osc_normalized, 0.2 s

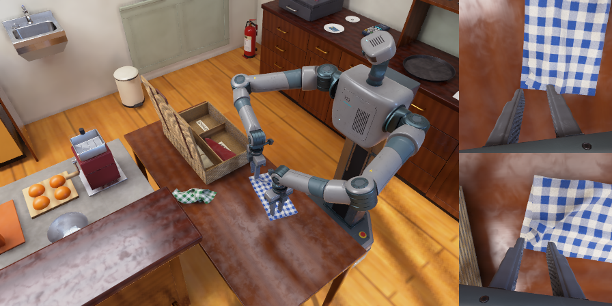R 525 -218 55, 0 -1 -100, 23 97 -1, 36. L 589 28 60, 0 0 -100, -100 6 0, 36. Base. Camera 1289 669 1403, -39 -58 -71, -82 57 -1

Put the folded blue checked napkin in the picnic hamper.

[-0.051, 0.022, 0.083, 0.000, 0.000, 0.000, 0.44, 0.007, -0.011, 0.097, -0.002, -0.001, 0.193, 0.43, 0.000, 0.000, 0.000]
